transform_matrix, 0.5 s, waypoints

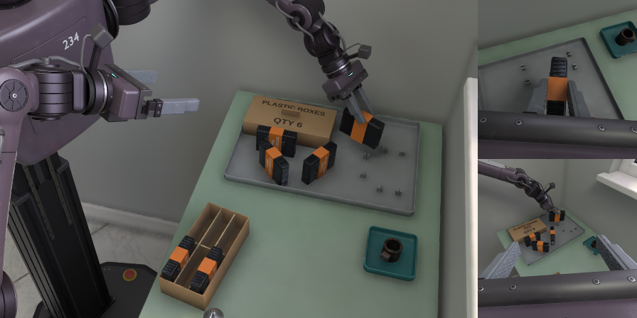R 327 65 478, 29 86 -42, 96 -26 13, 110. L 491 549 162, 67 -4 -74, -6 -100 0, 27. Base. Camera 832 -454 1052, -40 57 -72, 82 58 0
right matrix: -0.004 0.958 0.286 0.327 0.441 -0.255 0.860 0.065 0.897 0.130 -0.422 0.478; gripper: 0.110
left matrix: 0.743 -0.062 0.667 0.491 -0.048 -0.998 -0.039 0.549 0.668 -0.004 -0.744 0.162; gripper: 0.027
base: 0.000 0.000 0.000

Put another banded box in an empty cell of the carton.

right matrix: -0.003 0.958 0.286 0.327 0.442 -0.256 0.860 0.065 0.897 0.129 -0.423 0.478
left matrix: 0.641 -0.587 0.495 0.451 -0.440 -0.809 -0.391 0.373 0.629 0.033 -0.776 0.184; gripper: 0.023
